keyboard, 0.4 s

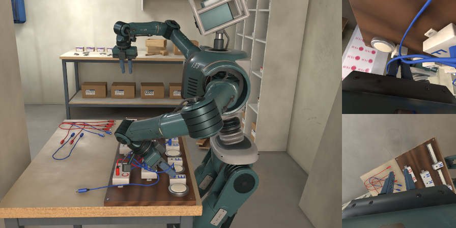R -208 294 1542, 5 96 26, 98 0 -20, 26. L 13 511 936, 66 73 18, -26 0 97, 11. Base. Camera 1432, 1 31 95, 100 -3 0

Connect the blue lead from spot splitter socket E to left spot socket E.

L> r6 z15
